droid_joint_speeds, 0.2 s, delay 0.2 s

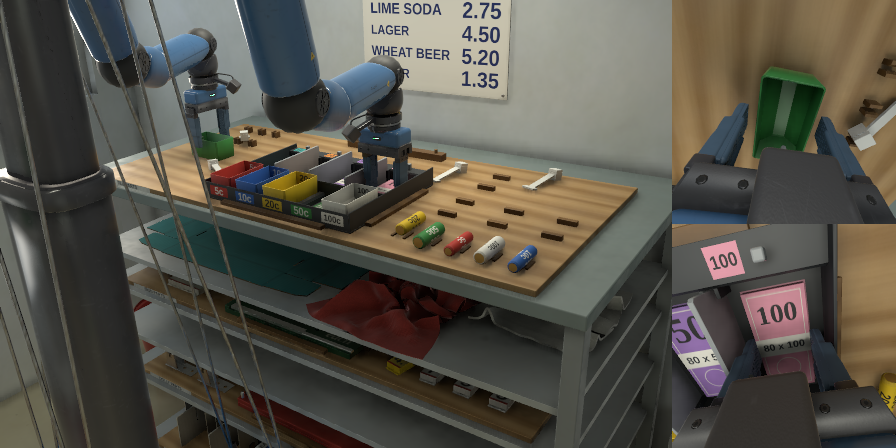R joints -10 10 82 0 -92 10, 489 -143 32, 0 0 -100, 0 -100 0, 57. L joints 21 18 75 0 -94 67, 515 385 58, 0 0 -100, 100 -3 0, 78. Torso joints 828. Base. Camera -600 -883 514, 72 58 -39, 61 -79 -5

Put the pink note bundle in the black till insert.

[0.00, 0.01, -0.01, 0.00, 0.00, 0.00, 0.24, 0.01, -0.02, 0.02, 0.03, 0.03, -0.05, 0.43, 0.000, 0.000, 0.000, 0.00]
